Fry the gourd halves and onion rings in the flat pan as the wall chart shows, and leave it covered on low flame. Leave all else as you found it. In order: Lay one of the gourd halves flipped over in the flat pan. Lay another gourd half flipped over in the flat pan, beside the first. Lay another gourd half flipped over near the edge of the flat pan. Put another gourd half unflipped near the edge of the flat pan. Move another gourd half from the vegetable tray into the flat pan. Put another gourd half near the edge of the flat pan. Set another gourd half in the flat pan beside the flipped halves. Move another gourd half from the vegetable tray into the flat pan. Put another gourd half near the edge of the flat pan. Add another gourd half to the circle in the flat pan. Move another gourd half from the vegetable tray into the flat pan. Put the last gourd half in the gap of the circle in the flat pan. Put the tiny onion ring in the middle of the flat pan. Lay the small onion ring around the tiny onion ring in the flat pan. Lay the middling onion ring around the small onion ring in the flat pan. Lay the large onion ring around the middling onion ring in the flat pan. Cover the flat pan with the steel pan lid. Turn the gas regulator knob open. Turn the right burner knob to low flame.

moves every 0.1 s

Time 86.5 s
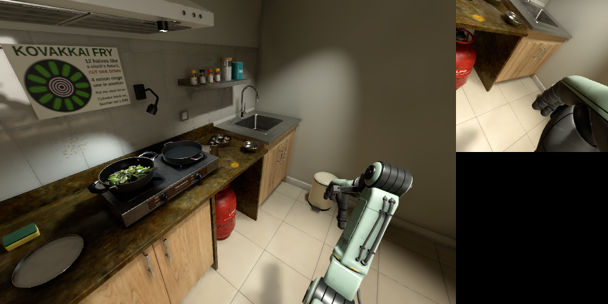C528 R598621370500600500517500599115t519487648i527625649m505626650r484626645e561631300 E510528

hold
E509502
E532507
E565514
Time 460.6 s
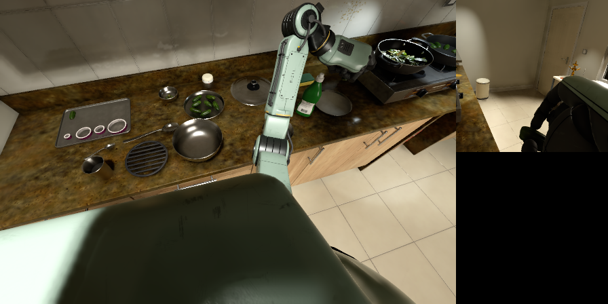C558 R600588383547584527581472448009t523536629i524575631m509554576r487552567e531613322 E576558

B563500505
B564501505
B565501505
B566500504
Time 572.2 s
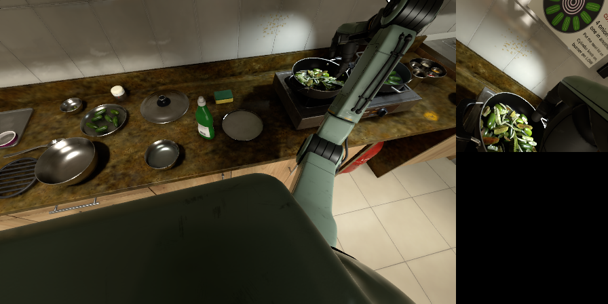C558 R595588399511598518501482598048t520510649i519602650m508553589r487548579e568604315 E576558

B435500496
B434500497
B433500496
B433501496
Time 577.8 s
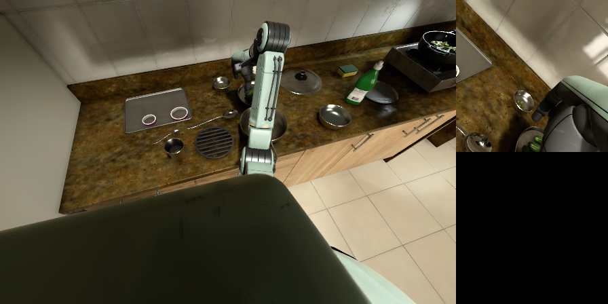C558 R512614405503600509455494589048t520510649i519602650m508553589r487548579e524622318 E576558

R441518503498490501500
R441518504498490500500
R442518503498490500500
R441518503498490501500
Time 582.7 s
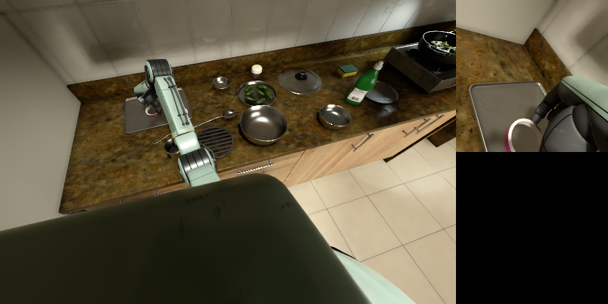C558 R416644400498600503418497557039t520516648i520596650m508553581r487549572e480620312 E576558

R549485492503509501500
R552484492503510501500t500505500i500494499r500500499
R553484492503510501500
R553483492503510501500
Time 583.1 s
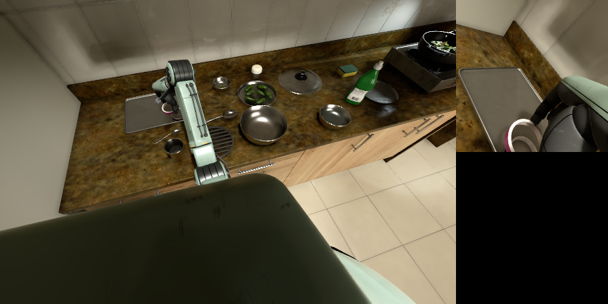C558 R437636397496599509427491568039t519516648i519595650m508553580r487550571e490631307 E576558

R553483491503510501500
R552483491503510501500
R552484490503510501500
R553483490503511500500
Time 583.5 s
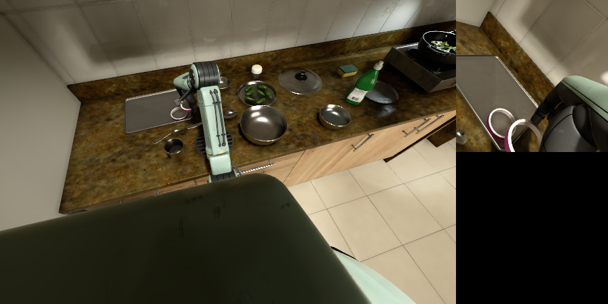C558 R463628393495598517440484578039t519516649i519594650m508553580r487550571e500637304 E576558

R553483490503511500500
R552483490503510500500
R552483490503510500500
R552483490503511500500
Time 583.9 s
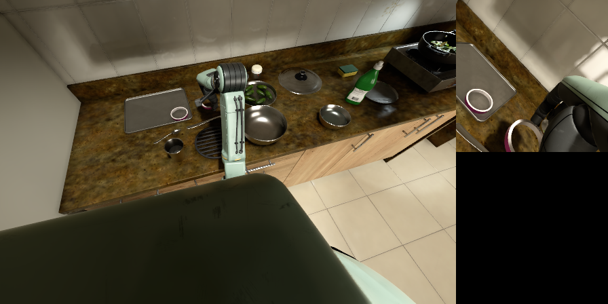C558 R486620389497597523453479586038t519516649i519594650m508553580r487550571e509640302 E576558

R552483490503511499500
R552483490504510499500
R551483490504510499500
R551482490504511499500
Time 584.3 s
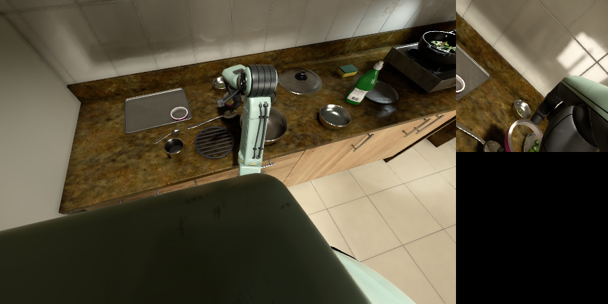C558 R506613385501596529465474590038t519516649i519594650m508553580r487550571e519640301 E576558

R551481490503511499500
R551482489503510499500
R551482489504510499500
R551481488504511499500
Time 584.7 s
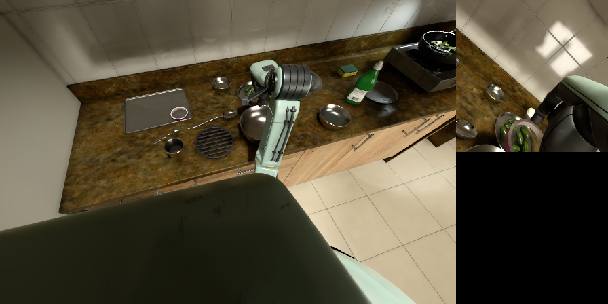C558 R531604380507594534481468593038t519516649i519594650m508553580r487550571e530639301 E576558

R550480488503511498500
R546481488503510498500
R541484489503509499500
R530488492502507499500
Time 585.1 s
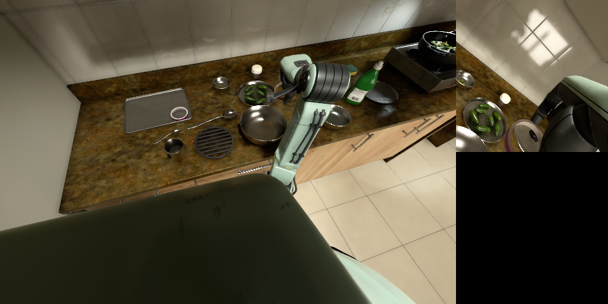C558 R552596375514592537495463593038t519516649i519594650m508553580r487550571e540636302 E576558

R514494496
hold
hold
hold
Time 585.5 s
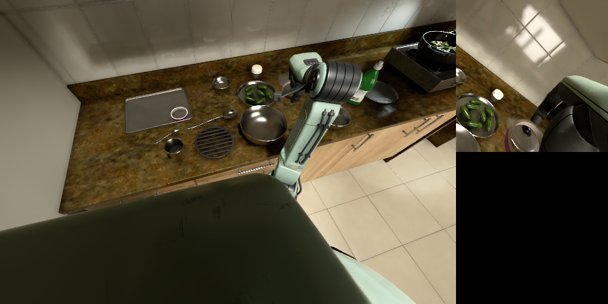C558 R555594374516591537497462593038t519516649i519594650m508553580r487550571e542635302 E576558

hold
hold
B502500500
B506500500
B509500500
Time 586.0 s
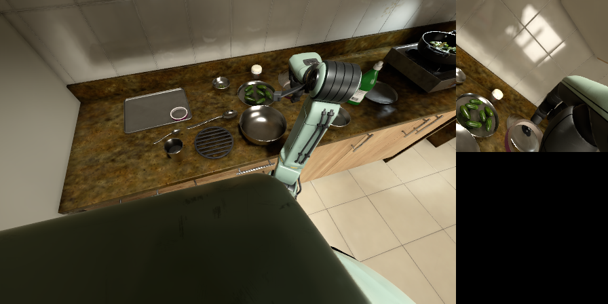C557 R555594374516591537497463593038t519516649i519594650m508553580r487550571e543635302 E576558

B512500500
B515500501
B519500501
B522500502
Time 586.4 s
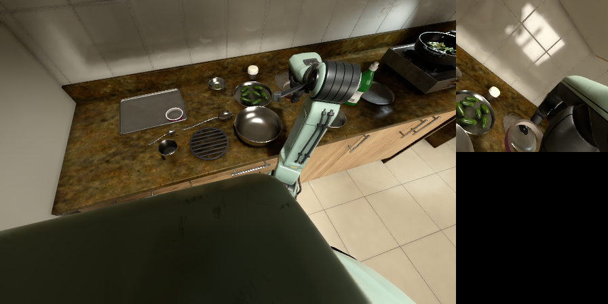C557 R555594374516591537497463593038t519516649i519594650m508553580r487550571e543635302 E576558

B524500502
B527500502
B530500502
B533500502
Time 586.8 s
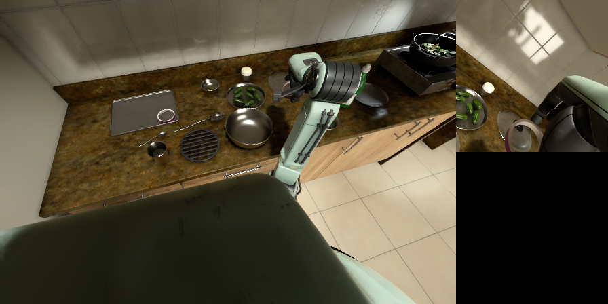C557 R555594374516591537497463593038t519516649i519594650m508553580r487550571e542635302 E576558

B536500502
B539500502
B541500502
B543500503
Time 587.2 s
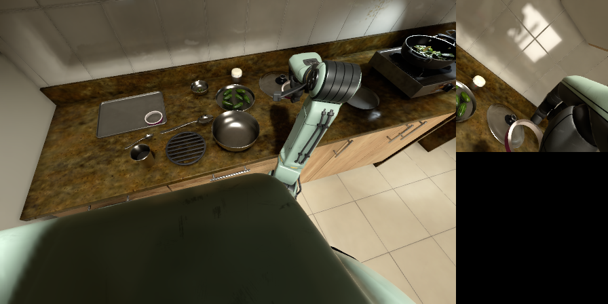C558 R555594374516591537497463593038t519516649i519594650m508553580r487550571e542635302 E576558

B546500503
B548500503
B550500503
R501500500 B553500503
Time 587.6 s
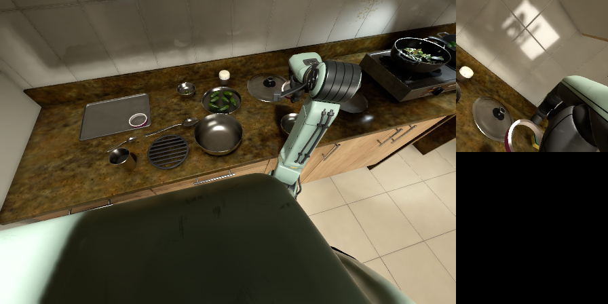C558 R555594374516591537497463593038t519516649i519594650m508553580r487550571e542635302 E576558

B555500503
B556500503
B558500504
B560500504
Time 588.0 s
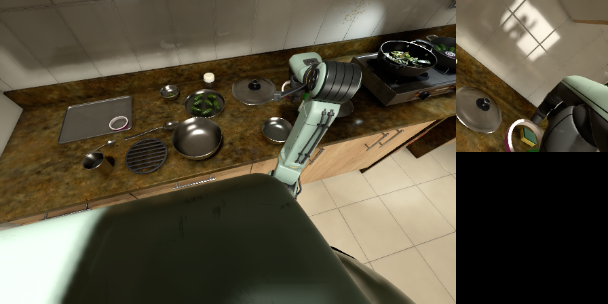C557 R555594374516591537497463593038t519516649i519594650m508553580r487550571e542635302 E576558

B561500504
B562500503
B564500504
B565501504
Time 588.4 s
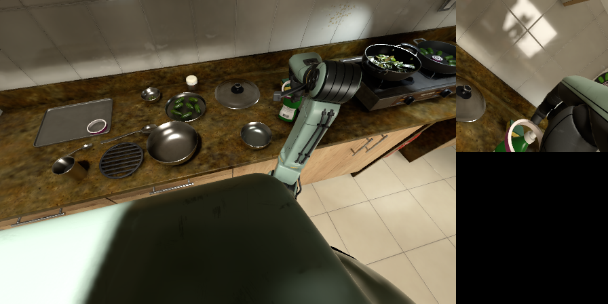C558 R555594374516591537497463593038t519516649i519594650m508553580r487550571e546635303 E576558

B566501504
B566500502
B566500502
B567500504
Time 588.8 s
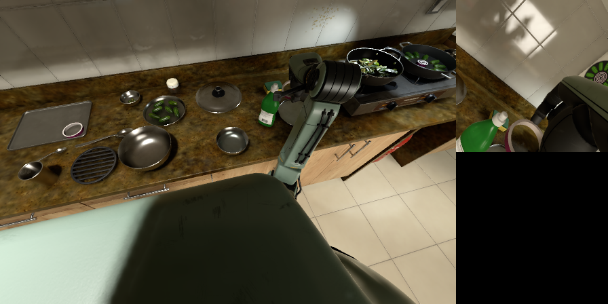C558 R555594374516591537497463593038t519516649i519594650m508553580r487550571e542635302 E576558

B568500504
B568500504
B568500504
B568500504
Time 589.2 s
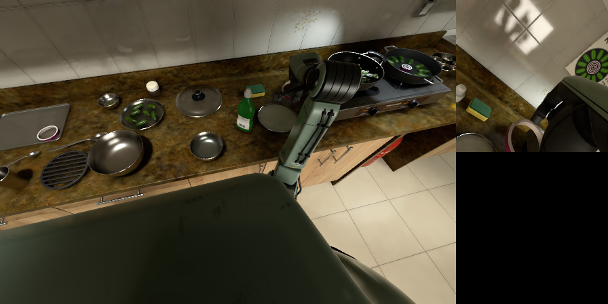C558 R555594374516591537497463593038t519516649i519594650m508553580r487550571e542635302 E576558

B567501504
B567501504
B567500502
B566500502
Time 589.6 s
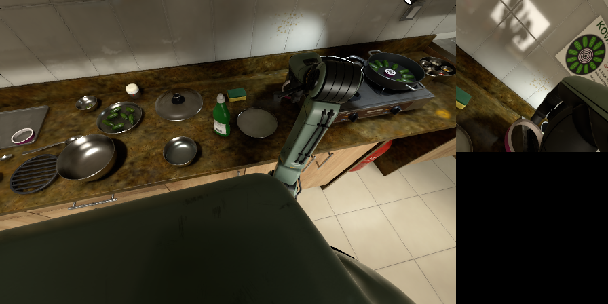C558 R555594374516591537497463593038t519516649i519594650m508553580r487550571e542635302 E576558

B565500504
B564500504
B563500504
B562501504
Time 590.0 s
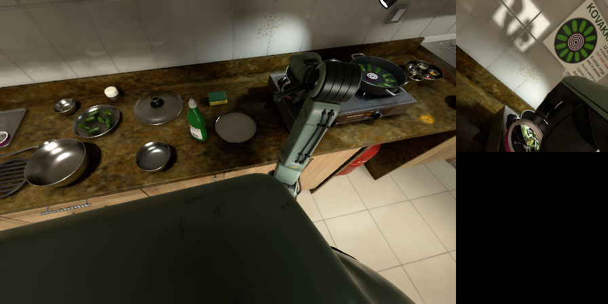C558 R555594374516591537497463593038t519516649i519594650m508553580r487550571e542635302 E576558

B561501504
B559500502
B556500501
B555500503
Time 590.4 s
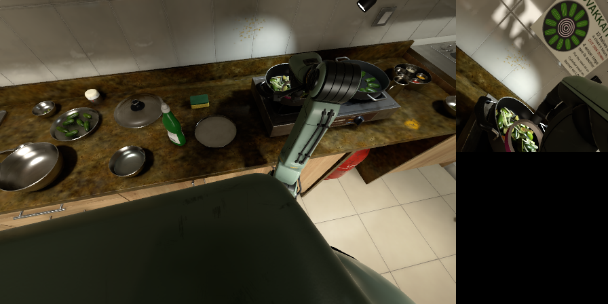C558 R555595374516591537497463593038t519516649i519594650m508553580r487550571e545635302 E576558

B553500503
B552500503
B550500503
B547500503
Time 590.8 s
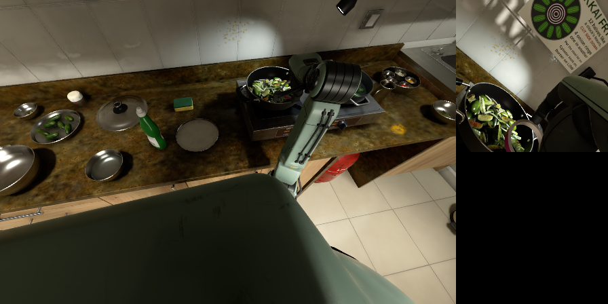C558 R555594374516591537497463593038t519516649i519594650m508553580r487550571e542635302 E576558

B544500503
B542500503
B540500502
B537500502
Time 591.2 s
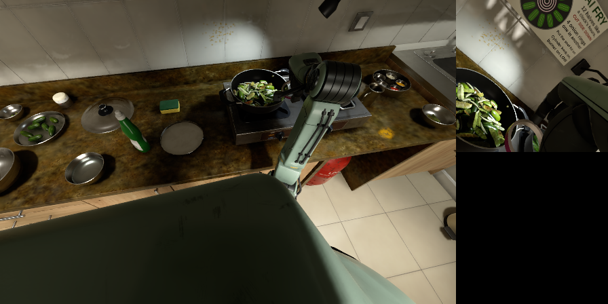C558 R555594374516591537497463593038t519516649i519594650m508553580r487550571e542635302 E576558

B534500502
B531500502
B529500502
B526500501
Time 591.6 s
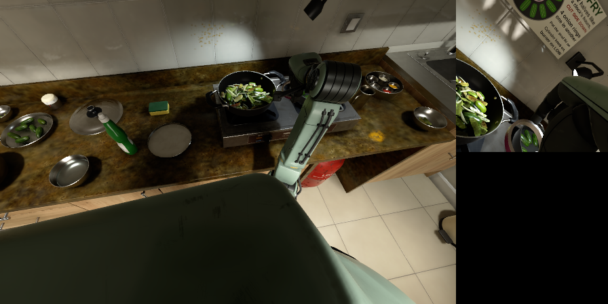C558 R555594374516591537497463593038t519516649i519594650m508553580r487550571e542635302 E576558

B523500501
B519500501
B516500501
B514500501
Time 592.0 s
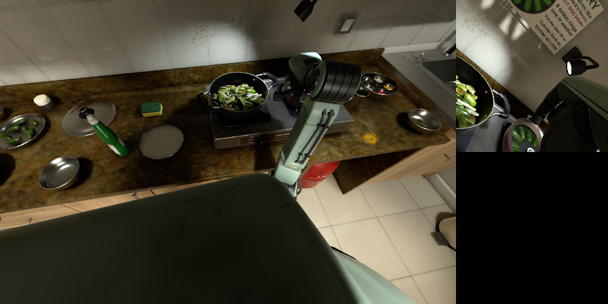C558 R555594374516591537497463593038t519516649i519594650m508553580r487550571e542635302 E576558

B511500500
B507500500
B504500500
hold
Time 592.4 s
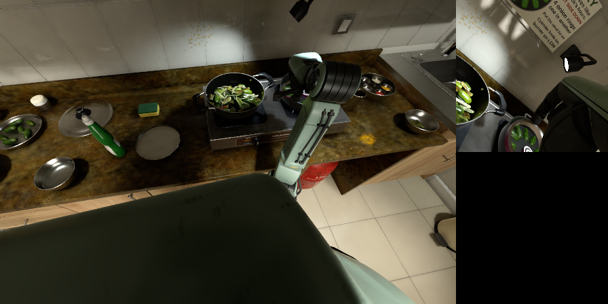C558 R555595374516591537497463593038t519516649i519594650m508553580r487550571e542635302 E576558

hold
hold
hold
R511506513497501501500
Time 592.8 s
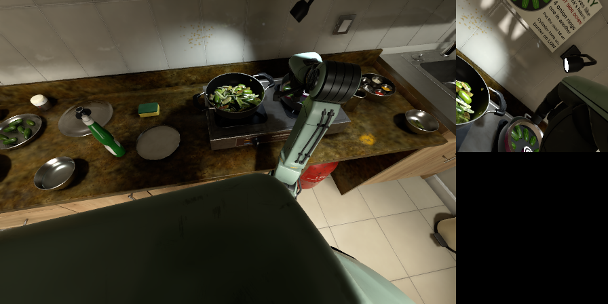C558 R555594374516591537497463593038t519516649i519594650m508553580r487550571e542635302 E576558

R522511527493502503500
R530515536491502504500
R533517540490502504500
R533517539491502504500
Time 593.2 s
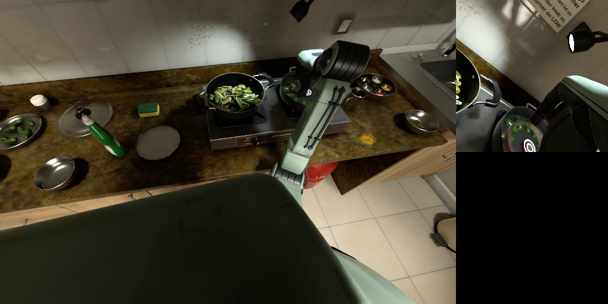C558 R567601388511596524501475597038t519516649i519594650m508553580r487550571e547628307 E576558

R531516536492502504500
R529515534492502504500
R527514532493503504500
R526514530494503503500
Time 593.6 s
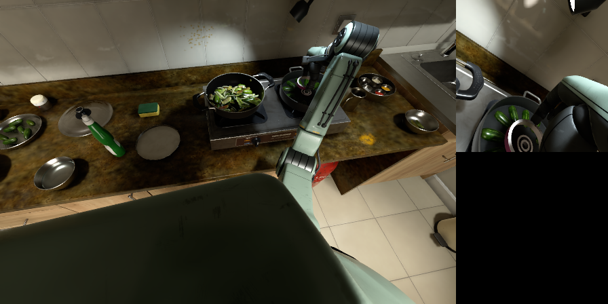C558 R579608403505599511506489599038t519516649i519594650m508553580r487550571e553616313 E576558

R524513528495502502500
R521512525495502502500
R520512523496502503500
R516515518497501502500
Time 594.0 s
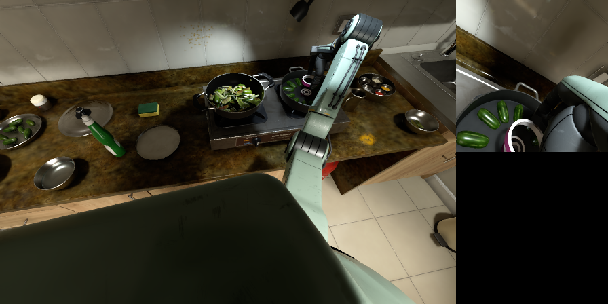C558 R589614414500600501509499600038t519516649i519594650m508553580r487550571e557604319 E576558

R509521510
R503519503
R500510500
hold
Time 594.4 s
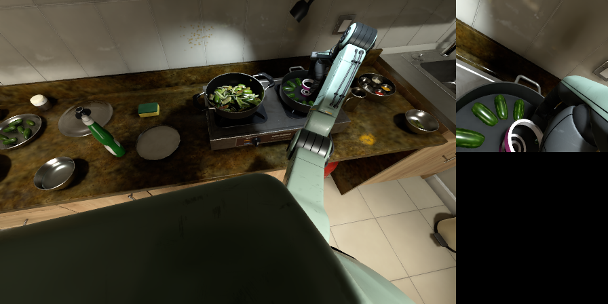C558 R591621416500600500509500600038t519516649i519594650m508553580r487550571e558604319 E576558

R500500500
hold
R500505500
R499514500
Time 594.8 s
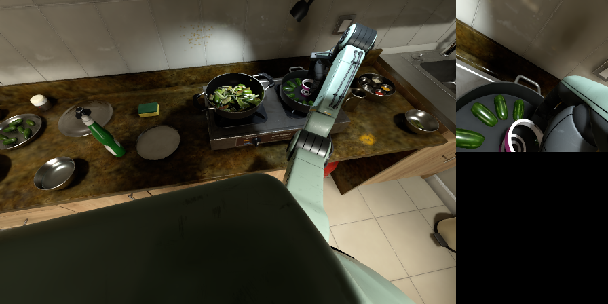C558 R591621416500600501509499600038t519516649i519594650m508553580r487550571e558604318 E576558

R499520500
R500518500
R500513500
R500510499
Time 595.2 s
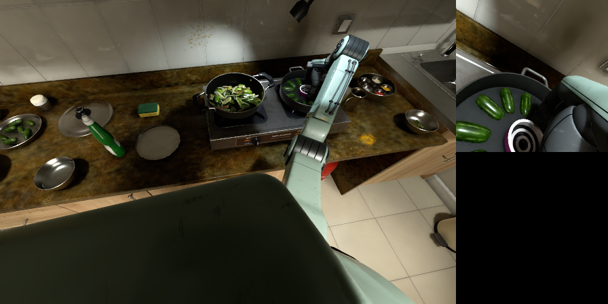C558 R591629416500600500509500600038t519516649i519594650m508553580r487550571e557608317 E576558

R500506500
R500502500
hold
hold
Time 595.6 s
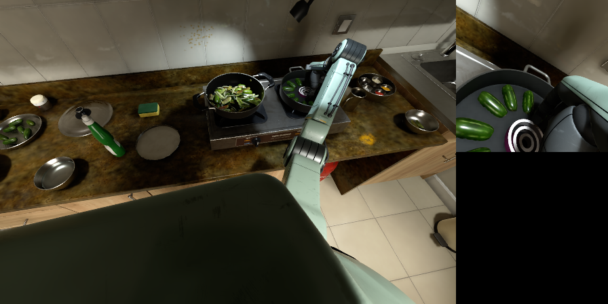C558 R591631416500600500509500600038t519516649i519594650m508553580r487550571e556609316 E576558

hold
Rt500503500i501498500
Rt500501500i500499500
Rt500499500i500501500
hold
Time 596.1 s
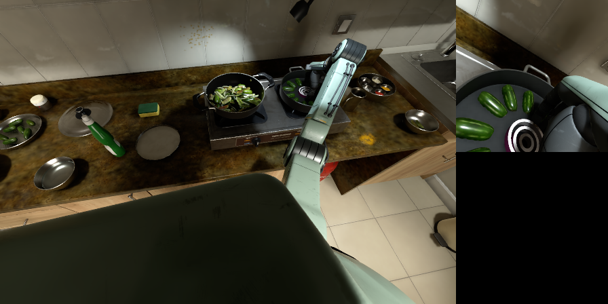C558 R591631416500600500509500600040t519515649i519596650m508553580r487550571e556609316 E576558

Rt500499500i500501500
Rt500499500i500501500
Rt500495500i500505500m500500501
Rt500492500i500509500m500500505r500499504
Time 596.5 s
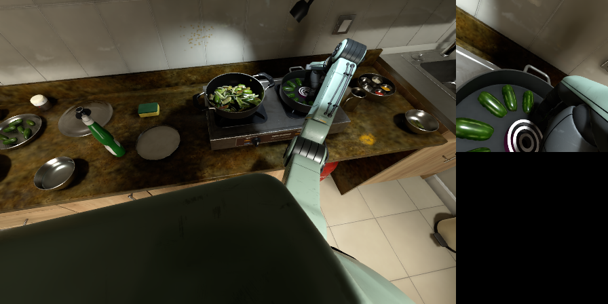C558 R591631416500600500509500600043t519513649i519597650m508553580r487550571e556609316 E576558

Rt500490500i500511500m500500507r500499506
Rt500489500i500511500m500500507r500499506
Rt500493500r500499505
Rm499500502
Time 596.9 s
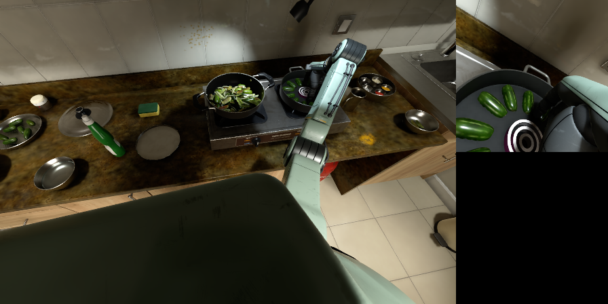C558 R591631416500600500509499600062t519500649i519611650m508553588r487548578e556609316 E576558

Rm499500501r500500502
Rm500500501
R500496500
R500490500
R500482500
